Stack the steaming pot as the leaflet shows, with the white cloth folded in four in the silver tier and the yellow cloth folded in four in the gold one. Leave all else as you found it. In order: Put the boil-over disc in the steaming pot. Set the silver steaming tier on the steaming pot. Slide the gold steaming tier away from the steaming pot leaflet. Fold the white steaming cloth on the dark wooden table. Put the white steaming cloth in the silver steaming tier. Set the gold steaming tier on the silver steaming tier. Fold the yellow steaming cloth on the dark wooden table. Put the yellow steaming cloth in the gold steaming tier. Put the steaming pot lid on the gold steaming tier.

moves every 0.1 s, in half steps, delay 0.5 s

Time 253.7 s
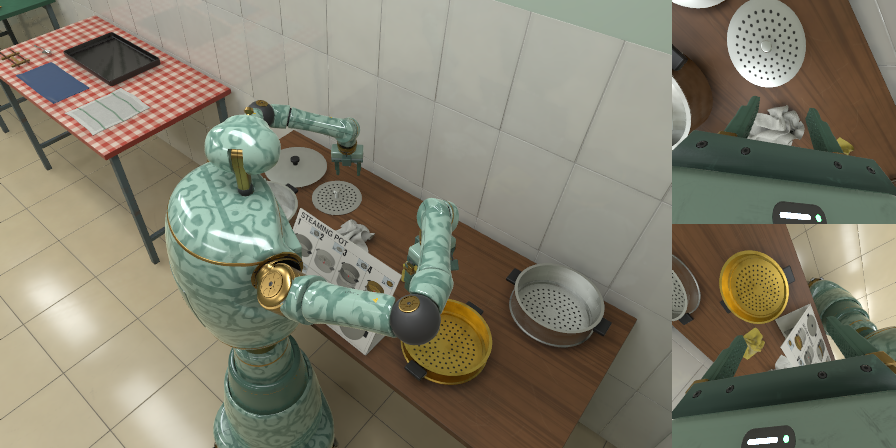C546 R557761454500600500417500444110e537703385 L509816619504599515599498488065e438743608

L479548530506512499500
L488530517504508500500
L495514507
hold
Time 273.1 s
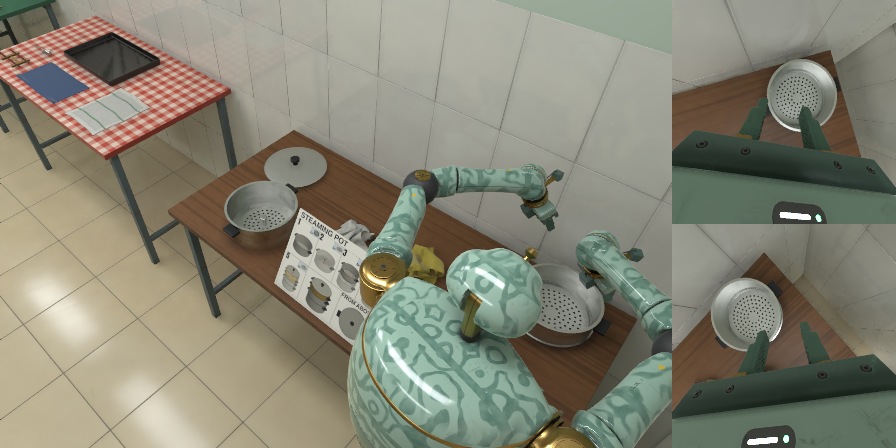C546 R672775452540591513530500405044e660718375 L652775516547587515531500405044e555725501

hold
hold
R500506500e503514500 L498506499e498516503
R500518500e507532500 L500520500e498540506
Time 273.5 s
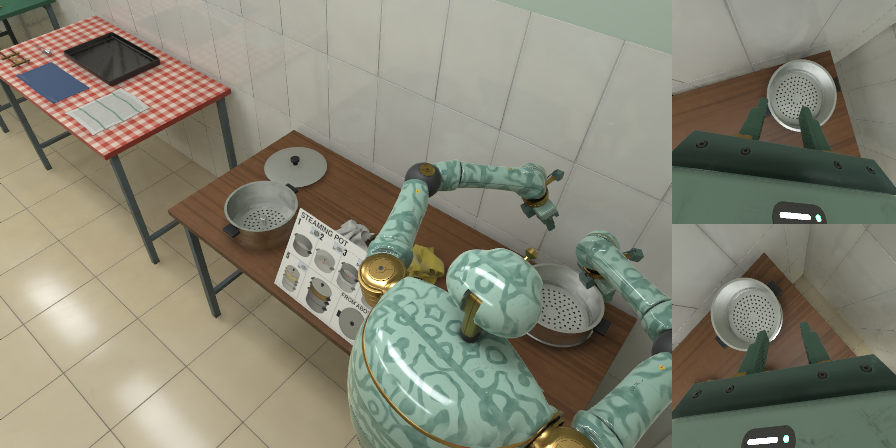C546 R672775452540591513530500405044e660718375 L653775516547587515530499405044e555719500

R500532500e510544500 L500532500e498562509
R500542500e509548502 L500542500e497568510
R500544500e510550503 L500544500e500566510
R498546499e510552503 L500546500e501566508
R498536499e510542503 L500536500e501554508
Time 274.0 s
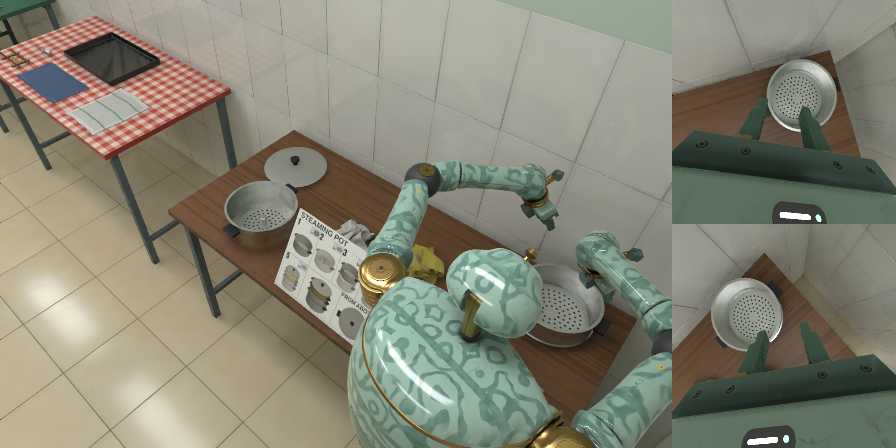C546 R672775453541590513530500405044e661719375 L652775516547587515530500405044e555721500

R500536500e510542503 L500536500500500500500e501552508
R500540500499500502500e510546503 L498540499e501556508
R500538500e510542503 L500538497e501552508
R498538499e512540501 L500536500e501550508
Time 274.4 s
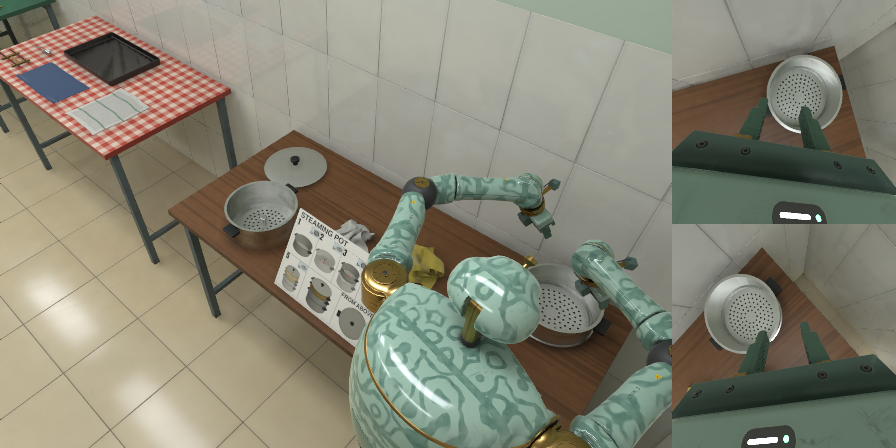C546 R672784453540591513530500405044e663730375 L653784516547587515530500405044e555735502

R498536499e512540501 L498538499e501550508
R501532498e512536501 L498534499e501546508
R501534498e512536501 L501534498e501546508
R498536499e512538504 L498536499e501548508
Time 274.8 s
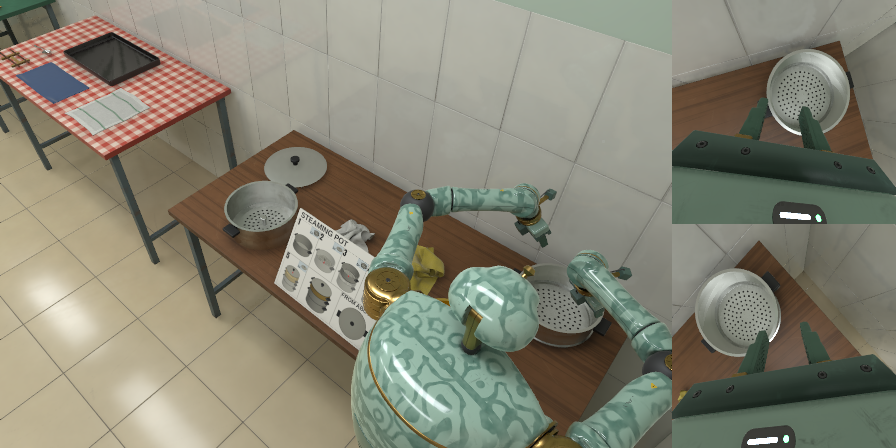C546 R672794453540591513530500405044e665740375 L653794516547587515530500405044e555748504

R497536500e512538504 L498534499e501548508
R498534499e512536504 L500534500e501548508
R498534499e513536502 L498536499e503550510
R500534500e515536504 L498534499e502552511
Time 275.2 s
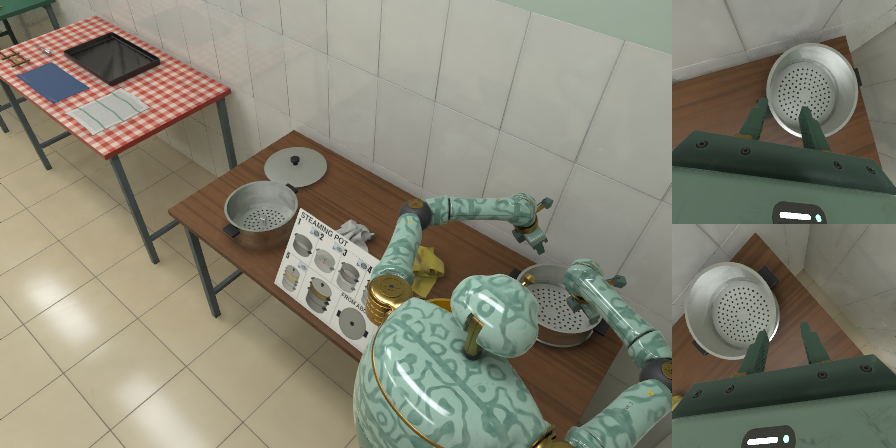C546 R672802453540591512530500405044e668749376 L653802516547587515530500405044e555759506

R498528499501500498500e515534504 L498528499e502552511
R498516499e512522501 L498516499e502542507
Le500524503
L497496498
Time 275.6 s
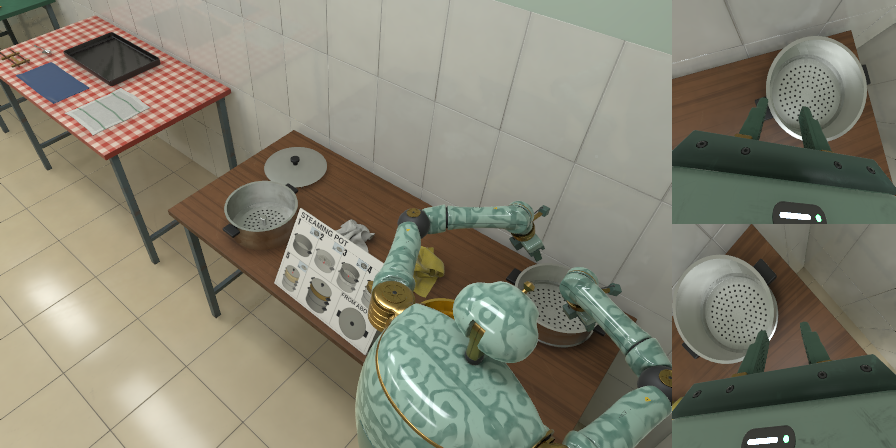C546 R672810453540591512530500405044e670757377 L653810516547587515530500405044e555769508

hold
R498502499
hold
E501499
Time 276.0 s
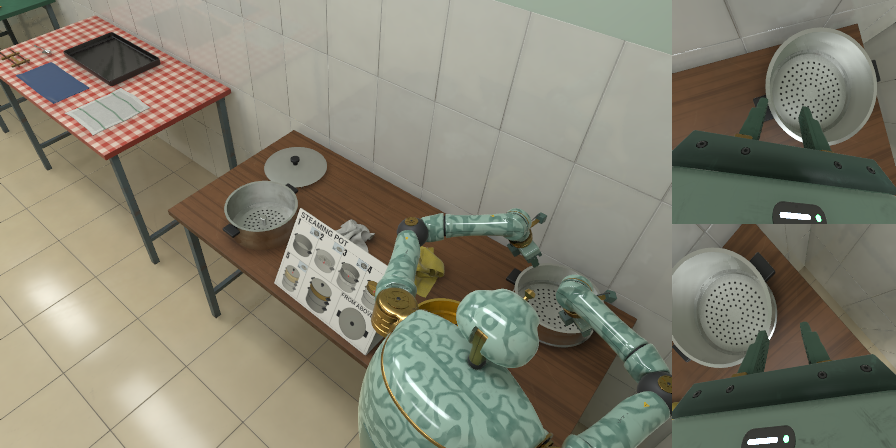C546 R672817453540591513531500405044e673764377 L653816516547587515530500405044e555780510

E513486
E532466
E545451
E541455
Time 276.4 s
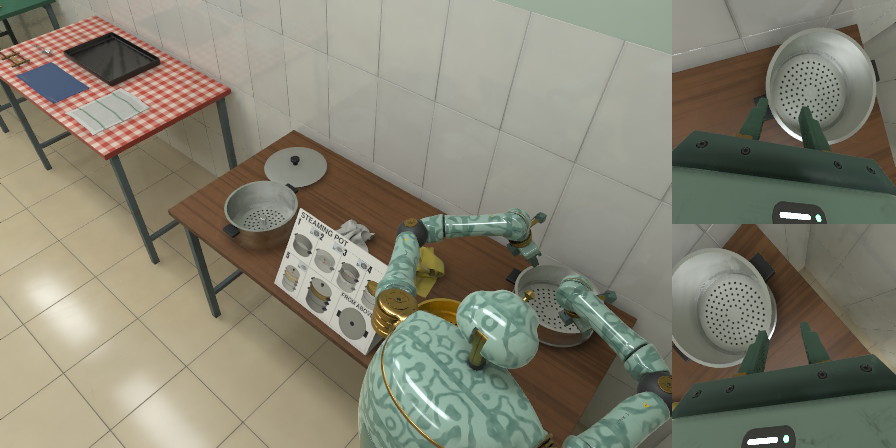C546 R672816453540591513530500405044e673764377 L652816516547587515530500405044e555781510

hold
hold
hold
hold
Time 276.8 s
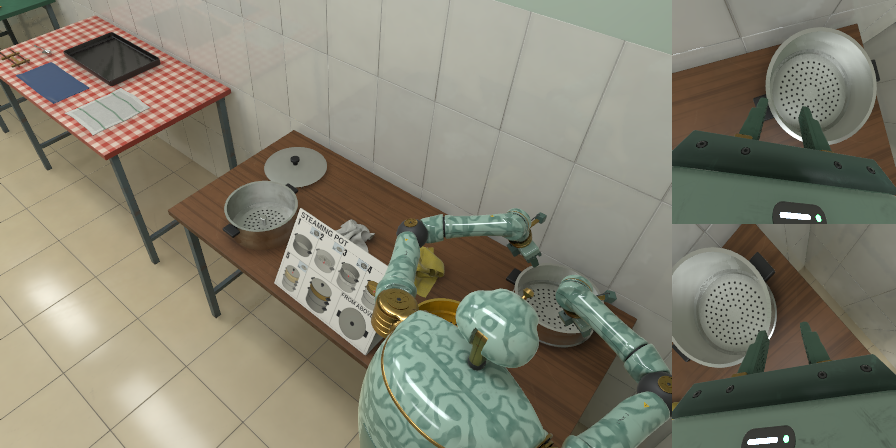C546 R672816453540591513530500405044e673764377 L652816516547587515530500405044e555781510

hold
hold
hold
R508508506 L508510506
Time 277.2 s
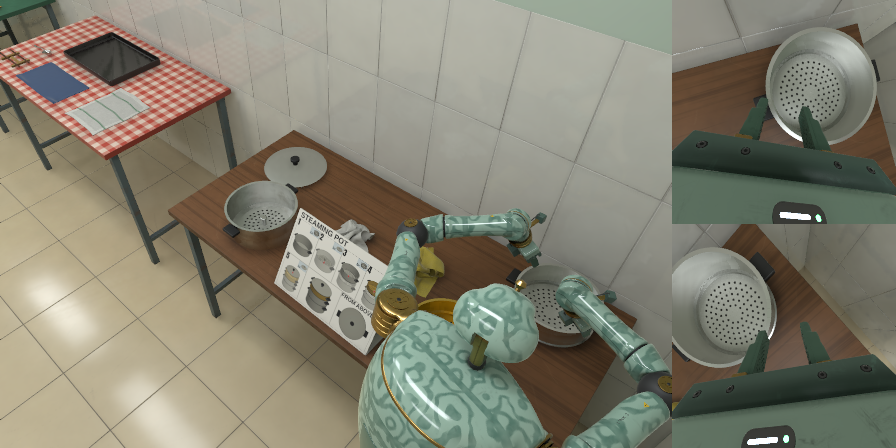C546 R672816453540591513530500405044e673764377 L652816516547587515530500405044e555781510

R519522515 L520522517
R534540529 L534540529
R545552538 L545552538501500499500
R549558542500500500500 L552558542
R546556542 L550556541
R537542532 L537544532
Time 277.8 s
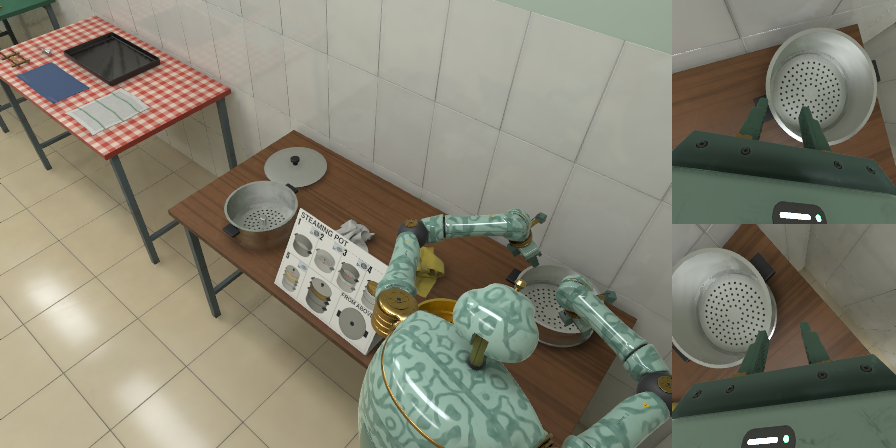C546 R673817453540591513530500405044e673765378 L653817516547587515530500405044e556781510

R523528520 L523528520
R511512509 L511510509
hold
hold
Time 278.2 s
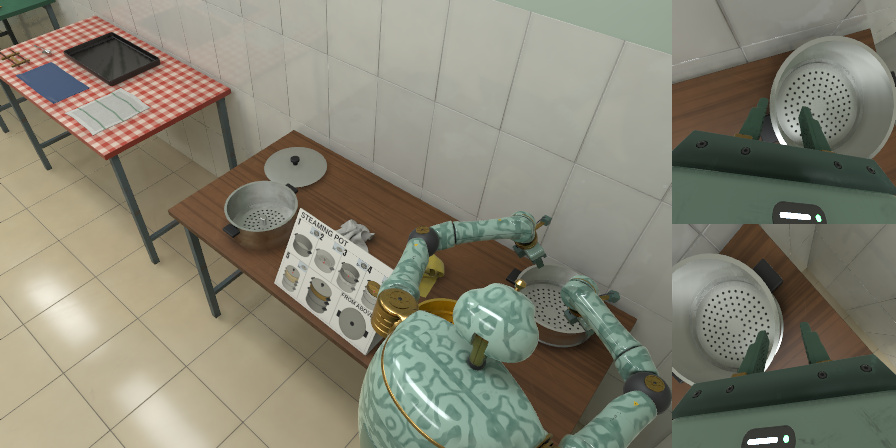C546 R682828461540591512530500405044e670774383 L663828524547587515530500405044e565787506

hold
R504506502 L503510503
R510516502 L507522507
R511530503 L508536506
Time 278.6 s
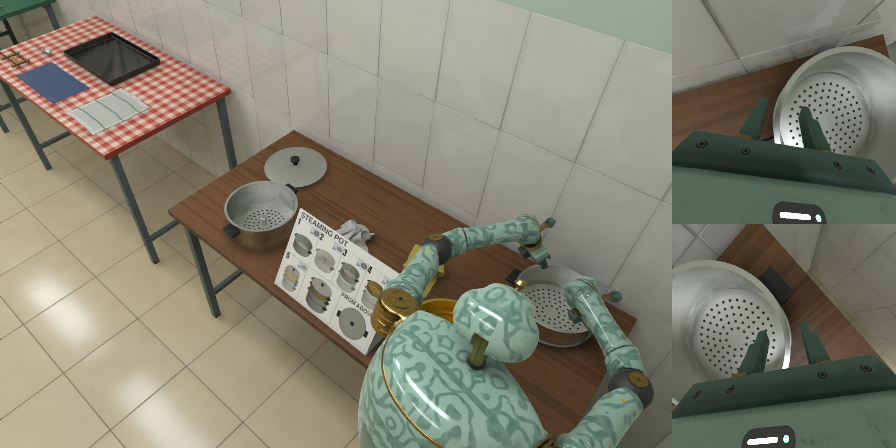C546 R688835466540591512530500405044e666779387 L669835529547587515530500405044e573789502

R513540502 L507546505
R506542500 L504546504
R500540500 L501540501
R500530500 L499530499
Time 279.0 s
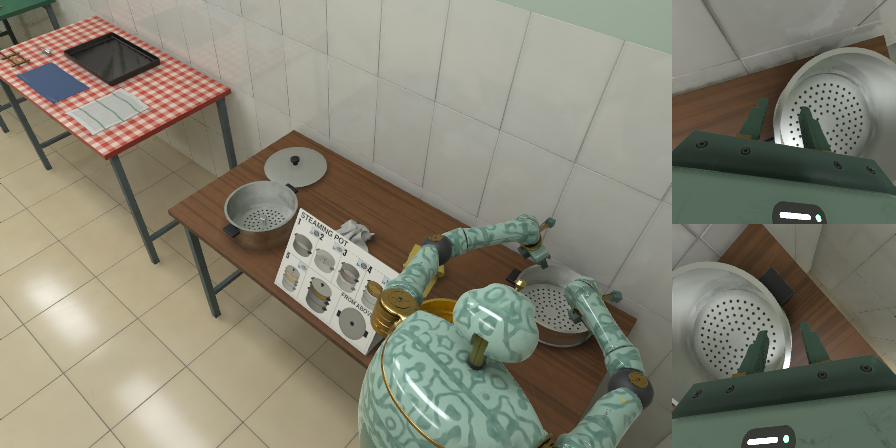C546 R688835466540591513530500405044e666780387 L669836530547587515530500405044e573789501

R499518499 L499518499
R499506499 L497508500
hold
hold
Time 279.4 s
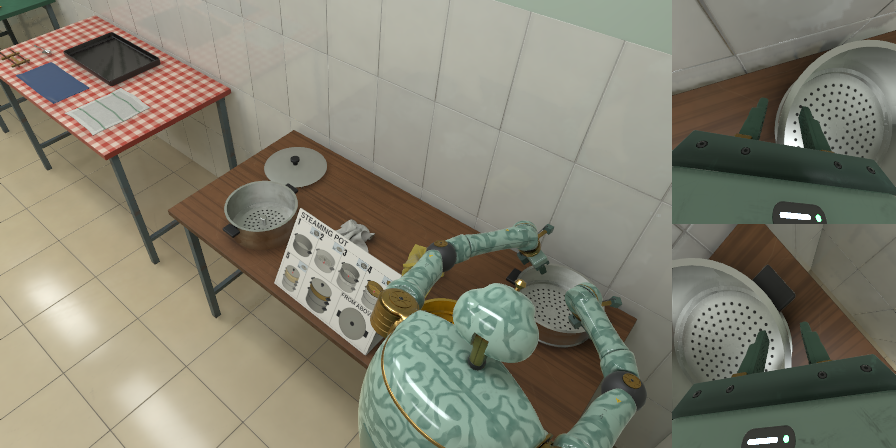C546 R691844467540591513530500405044e664784388 L671845531547587515530500405044e577793498

R499500499500500500460 L500500500500500500460
R499500499500500500460 L500500500500500500460
R500498500500500500467 L499498499500500500468
R503498497 L496498504
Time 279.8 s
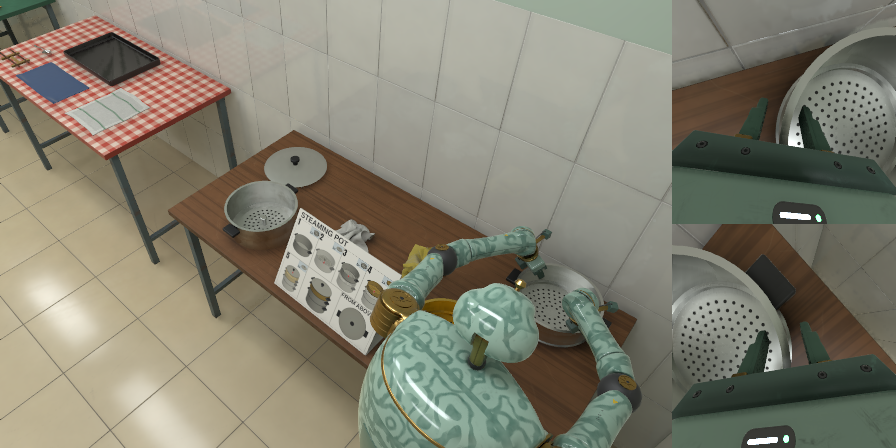C546 R691849467540591513530500405044e663787389 L671850531548587515530500405044e577796497

hold
hold
R504488496 L497488503
R504476496 L496476501
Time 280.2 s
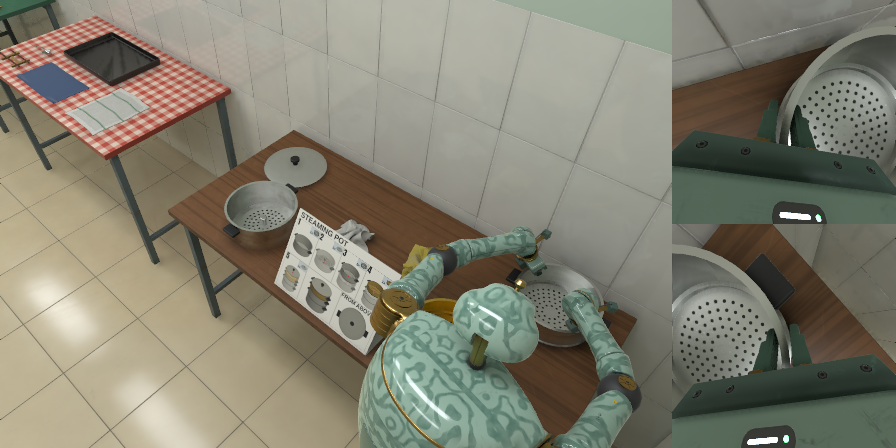C546 R690849467540591513531500405009e663787389 L671850531548587514530500404010e577796497

R505458493499506499500 L493458495506496500500
R506444486499502499500 L487446485506492500500
R511438476497496500500e525460477 L478440466504486502500
R514438465497488500500 L467442449504480502500e457472530
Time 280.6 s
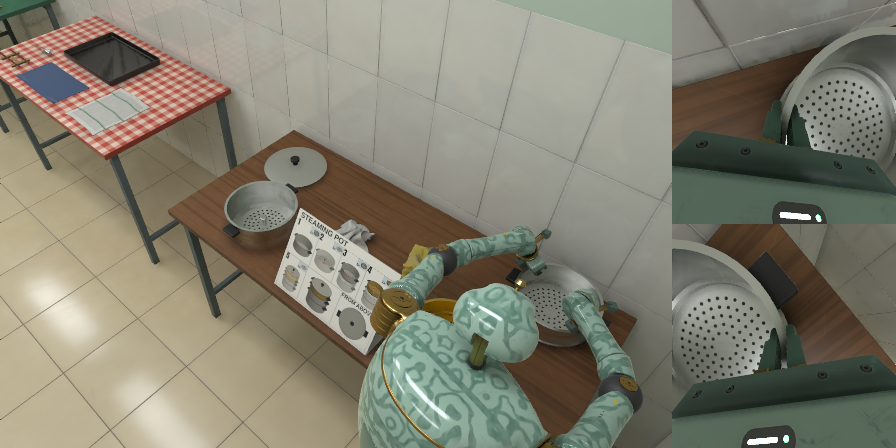C546 R690849467539591515534501406008e664787388 L671850531548587512529498404009e577796497

R518444457496484498500 L461448433504474502500
R518452454497480497500 L454456423504472502500
R518460454499478499500 L453466416503470503500
R516466456496478498500 L453470413501470504500
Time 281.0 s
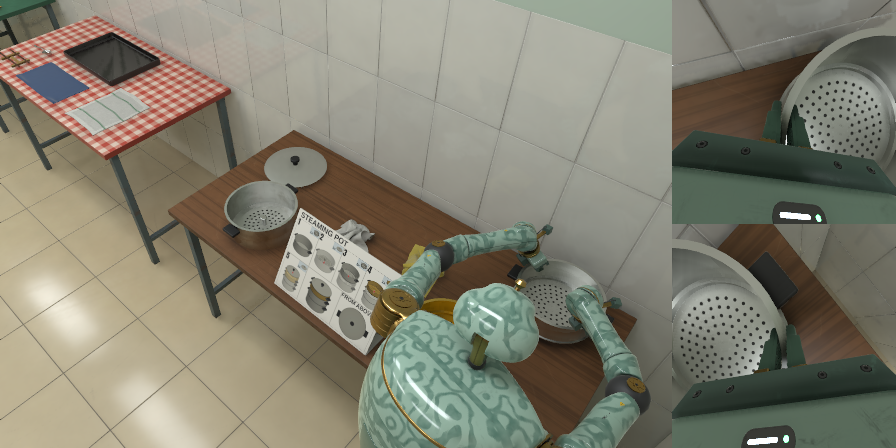C546 R691843467539591516535501406008e667784385 L670844530548587514531498405009e574793500

R515468457497478497500 L455472411503470506500
R513470458497478497500 L455474409503470506500
R512472462497480497500 L458476412501472504500
R509474468499484499500 L462478419501476504500
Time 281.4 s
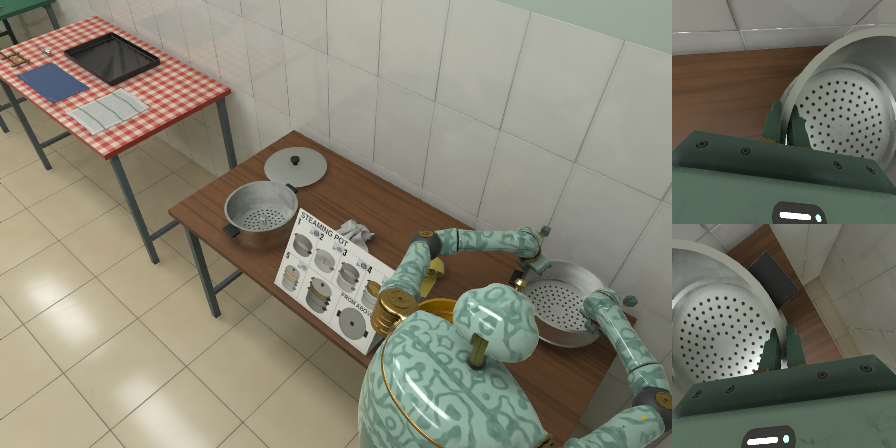C546 R694830458535591523553501415009e676778373 L661831516545586524549498413009e565788506

R507480475497490497500 L471482438501482504500
R506486483499496496500 L481488458501488504500
R505492493499502496500 L491494478
hold
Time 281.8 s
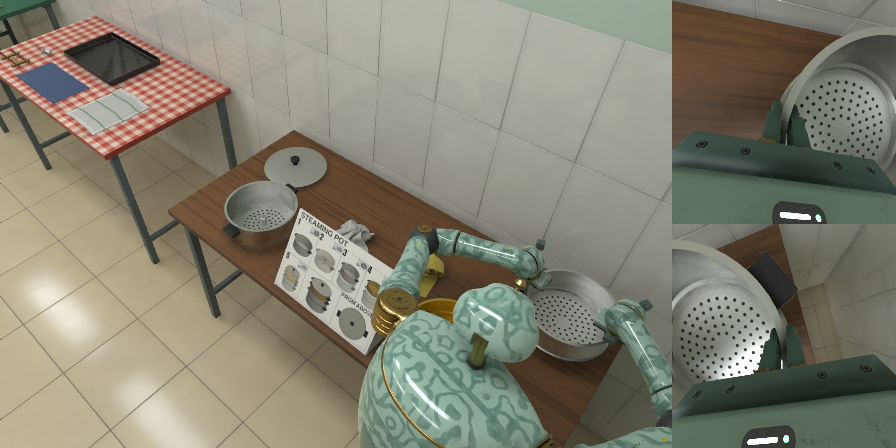C546 R696824448529591531571501430009e682776359 L651825497538586534569498427009e564784507

R503496500
hold
R504494499
R503488500 L496492496
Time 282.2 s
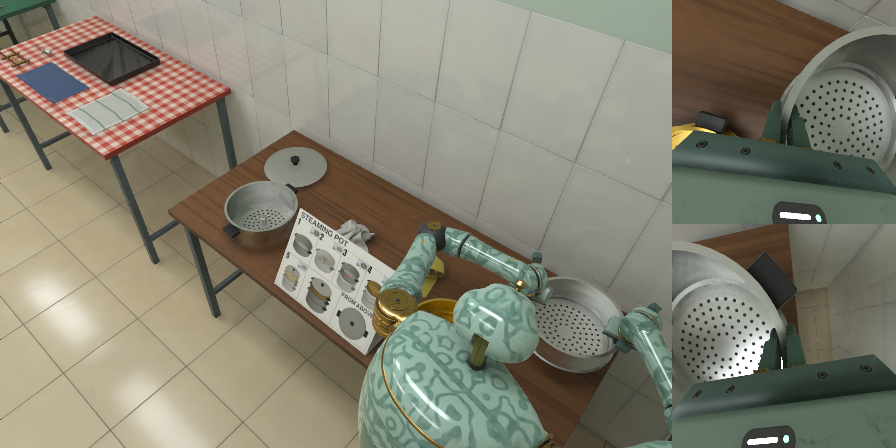C546 R697820442524591535581502441009e684776351 L645821484533586540579498439009e570778505

R503476500e493484507 L496480496e505468493
R503464500e487474506 L497466497e501450489
R501452499e484462506 L496456496e499446487
R501446499e485458508 L496450496e499444487
R504446499e487458506 L499450496e501444486
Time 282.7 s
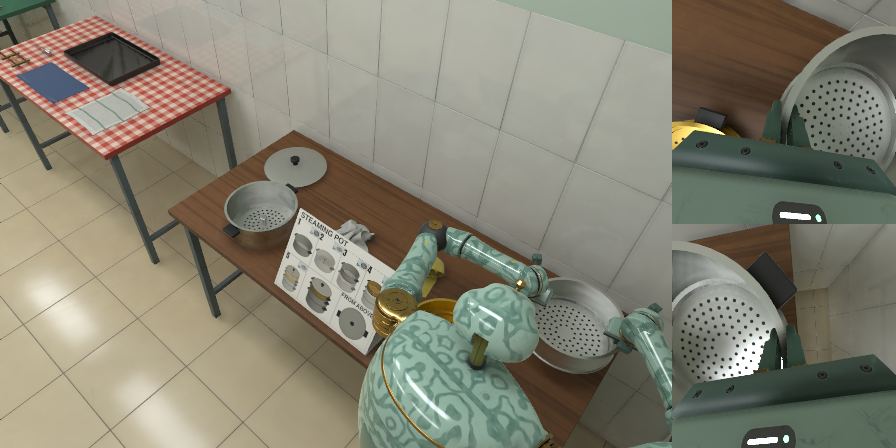C546 R697820442523591535581501442009e684776351 L645821483533586540579498439009e570778505

R504450499e487458506 L499452496e501448486
R503454500e487460506 L497458497e501452486
R503458500e485460508 L497462497e499454487
R503456500e487458506 L497460497e501452486
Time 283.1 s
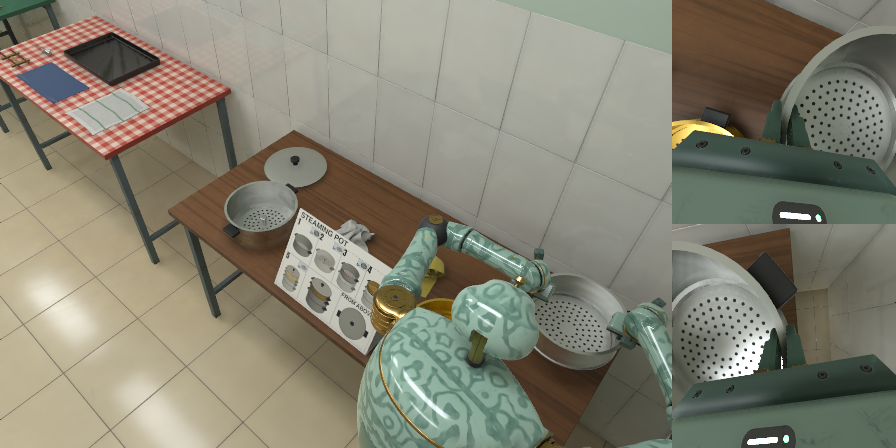C546 R697813442523591535582501442009e682771351 L645814483533586540580498439009e569769504

R504456499e487458506 L499458496e502454487
R504458499e488460508 L499460496e502456487
R504460502e488462508 L499464499e502458487
R504460502e488462508 L499462499e501458489
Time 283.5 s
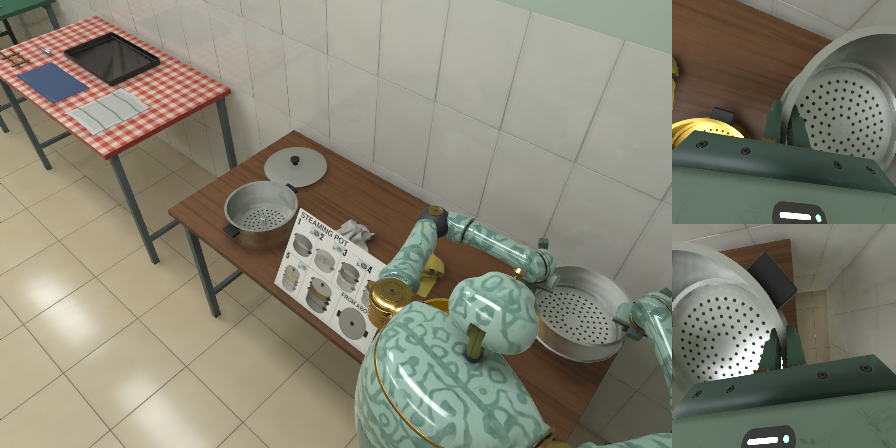C546 R697802442523591535582501442009e679763351 L645804483532586540579498439009e567758502

R503458500e488462508 L497462497e503456489
R504458499e488462508 L499462496e503456489
R503462500e488462508 L499464496e503460489
R503460500e488462508 L497462497e503458489
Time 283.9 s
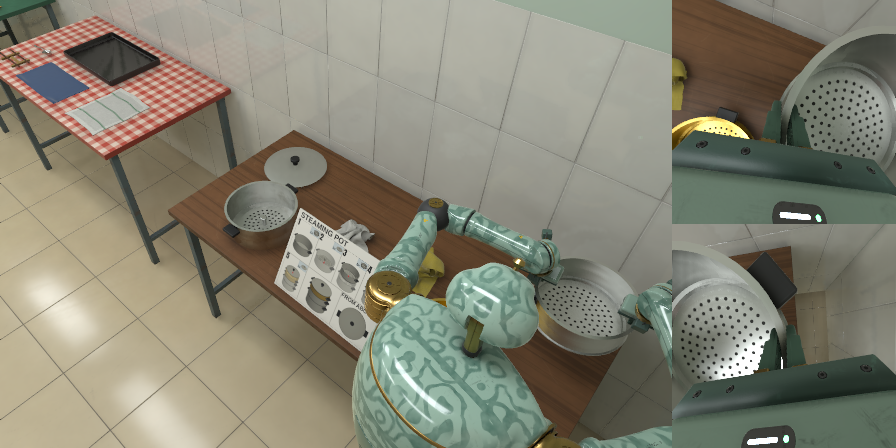C546 R697794442523591535582501442009e676755352 L645795483532586540579498439009e566749500

R503460500e488462508 L497462497e503456489
R504460499e487462509 L499462496e503456489
R504466499e487466509 L500468497e503460489
R504476499e490476509 L500478497e505472490
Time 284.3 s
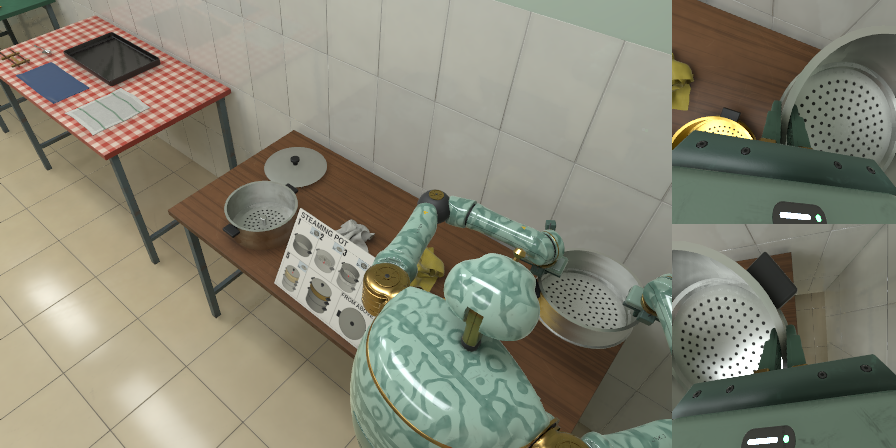C546 R697785442523591535582501442009e674747352 L645786483532586540579498439009e565740498

Re495490510
R504498502
hold
hold
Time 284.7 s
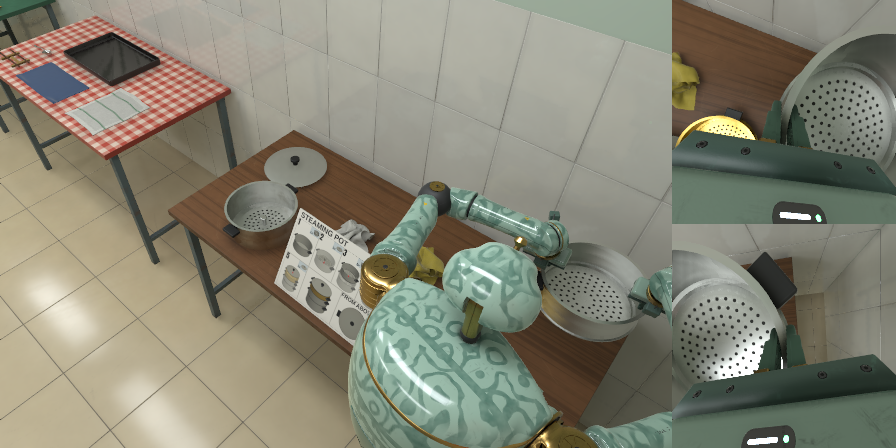C546 R697777442523591535582501442009e671739353 L645778483532586540579498439009e564732496

hold
hold
R503494500497510497500 B500502501
B499507503
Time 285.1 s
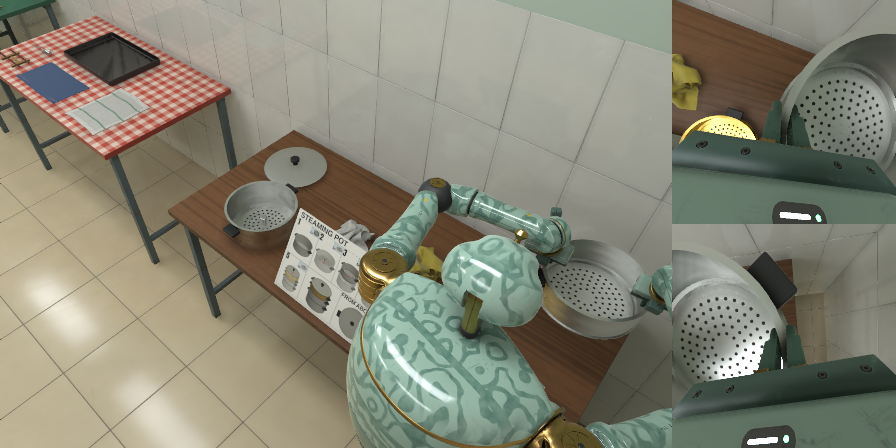C546 R697775442523591535582501442009e670737353 L645776483532586540579498439009e564729496

B497513506
B496519510
B495525513
B494531515
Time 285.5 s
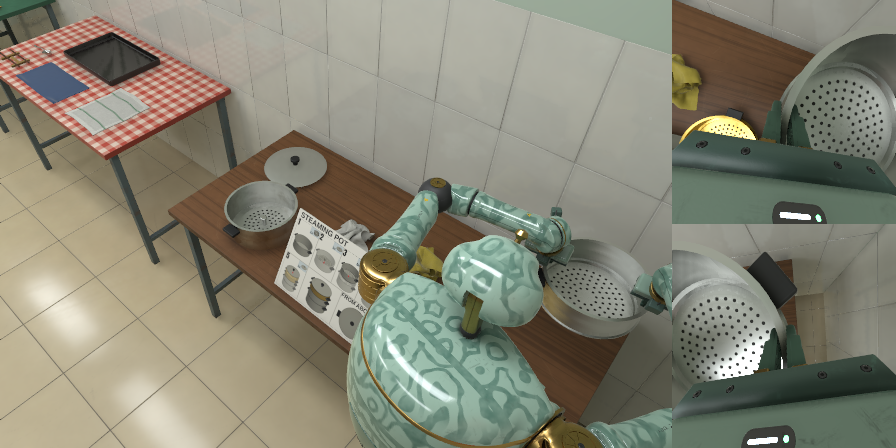C546 R697775442523591535582501442009e670737353 L645776483532586540579498439009e564729496

B493535517
B492540519
B491543521
B490546523
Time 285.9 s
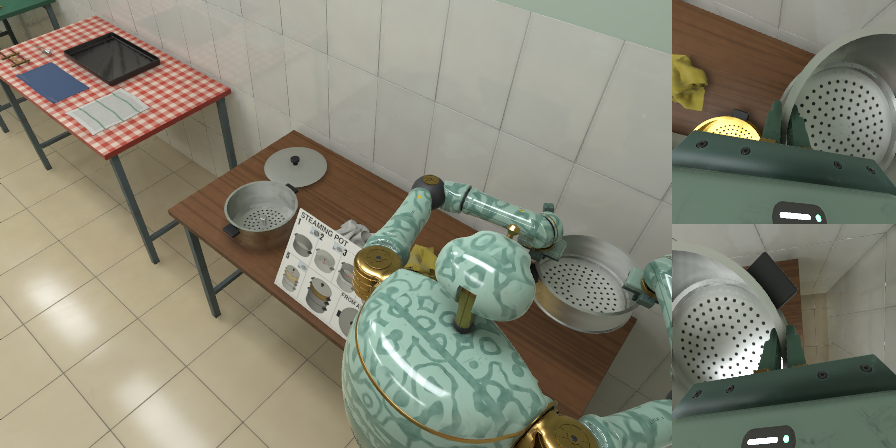C546 R692775448522591535583502444009e667737359 L639776488531586540581498441009e558729500

B490549524
B490551525
B489552526
B489553526
